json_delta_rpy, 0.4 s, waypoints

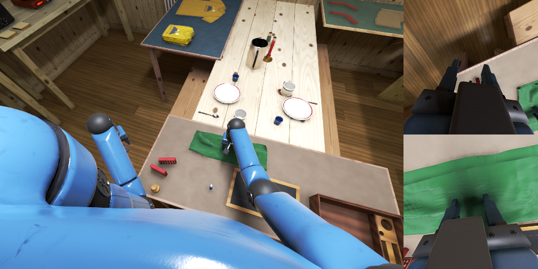R 540 -2 15, 0 0 -100, 3 -100 0, 52. L 331 478 172, 12 15 -98, 82 -58 1, 50. Base. Camera 94 20 867, 49 15 -86, 29 -96 0

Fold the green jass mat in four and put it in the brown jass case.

{"right": {"position": {"x": -0.9, "y": -1.2, "z": -3.3}, "rotation": {"roll": 0.1, "pitch": -0.2, "yaw": 0.0}, "grip": 0.34}, "left": {"position": {"x": 0.6, "y": 0.1, "z": -0.2}}, "base": {"forward": -0.1, "left": 0.0, "turn_left": 0.0}}
